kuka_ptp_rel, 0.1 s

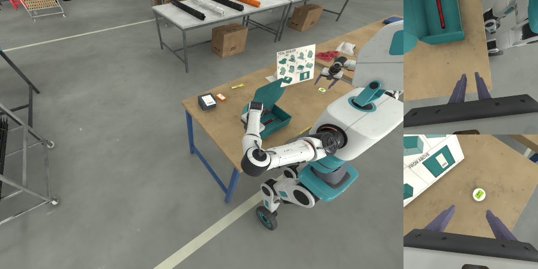R joints 112 83 -122 88 -108 72 -108, 448 -631 883, 17 -34 -93, -89 -46 0, 96. L joints 124 78 -123 129 -79 81 -42, 337 294 926, 0 -14 -99, -100 0 0, 26. Torso joints 336. Base. Camera -32 857 1721, 53 -33 -78, -53 -85 -1

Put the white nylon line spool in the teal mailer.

R: PTP_REL {A1 -1.61, A2 -0.51, A3 0.23, A4 -5.12, A5 1.68, A6 -3.04, A7 -5.31}
